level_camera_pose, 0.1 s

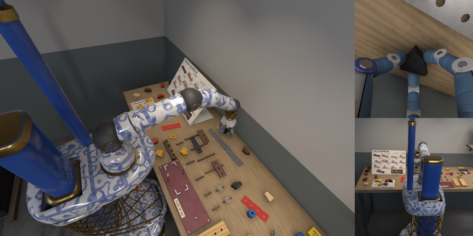R 352 823 658, 13 99 11, -44 -4 90, 28, tips 0 -20 147, 20 12 147, -20 11 147. Base. Camera 842, 3 74 68, 100 -4 0
R588706414513599511456496590028t500500500i500500500m500500500 B500500500

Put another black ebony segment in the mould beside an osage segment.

R588706414513599511456496590013t500504498i495497498m506497497
